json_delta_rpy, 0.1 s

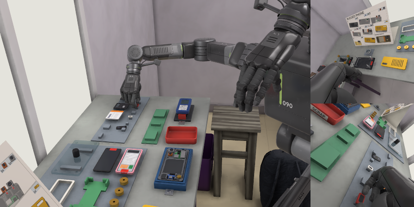R 328 -609 17, 0 0 -100, 72 69 0, 7, tips 18 31 106, 18 62 108, 7 43 70, -10 40 62, -21 39 56. L 396 95 343, 0 0 -100, -100 0 0, 96, tips 15 12 123, 21 -106 124, 4 -106 125, -13 -107 122, -28 -104 102. Base. Camera 915 527 660, -46 -77 -45, -84 54 -7

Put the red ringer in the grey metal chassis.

{"right": {"position": {"x": -0.1, "y": 0.0, "z": 7.4}, "grip": 0.00, "middle": {"middle_x": 0.0, "middle_y": 0.0, "middle_z": -1.7}, "ring": {"ring_x": 0.0, "ring_y": 0.0, "ring_z": -1.3}}}
